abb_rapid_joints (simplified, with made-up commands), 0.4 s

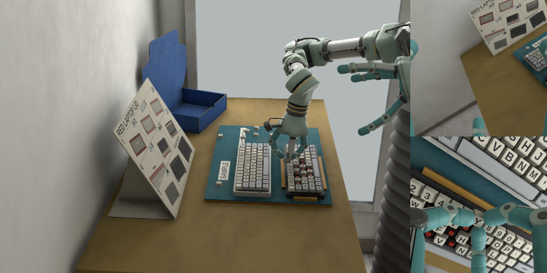R joints 59 62 -70 126 -150 109 -33, 410 -302 60, 15 -4 -99, -49 -87 -4, 13, tips 0 -14 133, 13 7 133, -13 8 133. L joints 95 47 -71 138 -147 71 -46, 483 41 402, 68 -63 -37, -67 -74 5, 142, tips 0 82 147, 71 -41 147, -71 -41 147. Torso joints 386. Camera 1205 839 802, -38 -82 -43, -90 43 -2
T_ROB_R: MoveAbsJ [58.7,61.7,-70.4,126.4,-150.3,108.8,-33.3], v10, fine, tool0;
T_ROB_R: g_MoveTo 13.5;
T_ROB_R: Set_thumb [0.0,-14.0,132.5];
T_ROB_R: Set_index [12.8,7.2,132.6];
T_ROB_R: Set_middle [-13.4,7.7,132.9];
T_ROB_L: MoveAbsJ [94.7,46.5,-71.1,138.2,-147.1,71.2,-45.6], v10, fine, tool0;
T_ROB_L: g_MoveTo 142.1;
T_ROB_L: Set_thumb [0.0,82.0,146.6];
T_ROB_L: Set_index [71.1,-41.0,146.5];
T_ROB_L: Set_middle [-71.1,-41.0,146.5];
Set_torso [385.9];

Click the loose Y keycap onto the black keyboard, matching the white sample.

T_ROB_R: MoveAbsJ [58.0,59.7,-70.5,124.6,-144.5,111.9,-32.8], v100, fine, tool0;
T_ROB_R: g_MoveTo 0.0;
T_ROB_R: Set_thumb [0.0,-11.0,130.5];
T_ROB_R: Set_index [7.8,4.2,128.6];
T_ROB_R: Set_middle [-7.4,4.7,128.9];
T_ROB_L: MoveAbsJ [94.7,46.5,-71.0,138.3,-147.1,71.3,-45.5], v10, fine, tool0;
